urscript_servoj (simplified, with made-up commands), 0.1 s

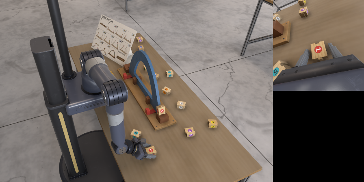R joints 90 83 88 87 52 11, 239 -387 23, 79 -4 -61, -5 -100 0, 66. Torso joints 588. Base. Camera -152 -1073 1170, 30 68 -67, 92 -40 1
servoj([1.5632, 1.4503, 1.5429, 1.5111, 0.9111, 0.1845])
rq_move(102)
set_torso([0.588])
set_base([0.000, 0.000, 0.0000])

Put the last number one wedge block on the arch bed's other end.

servoj([1.5624, 1.4612, 1.5349, 1.5166, 0.9092, 0.1804])
